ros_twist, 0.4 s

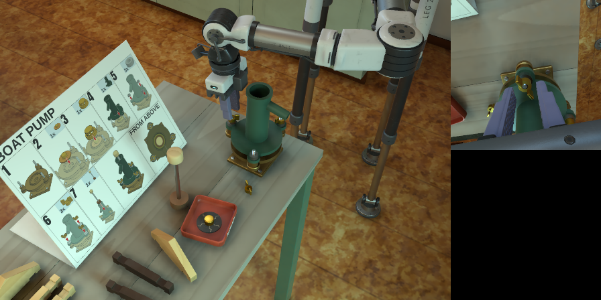R 630 -260 880, 3 13 -99, -98 22 -1, 28. Camera 1557 1 1787, -65 -19 -74, -29 96 0

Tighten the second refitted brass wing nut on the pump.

twist: {linear: {x: -0.053, y: -0.014, z: 0.011}, angular: {x: 0.43, y: -0.11, z: -0.13}}
gripper: {position: 0.028}
